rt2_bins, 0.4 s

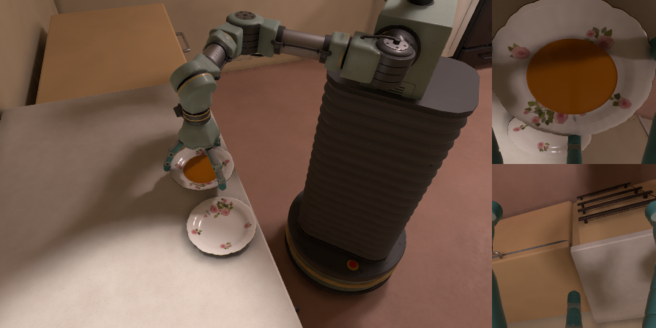R 452 32 1237, 0 0 -100, 0 100 0, 142, tips 0 -82 147, 71 41 147, -71 41 147. L 378 560 970, 0 0 -100, 7 -100 0, 142, tips 0 82 145, 76 -43 143, -75 -43 143. Camera 15 1051 1586, 31 -63 -71, -89 -45 1

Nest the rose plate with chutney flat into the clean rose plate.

0 128 128 128 128 128 128 0 128 128 128 128 128 128 128 128 128 77 174 125 129 129 134 3 128 128 128 129 127 128 128 128 128
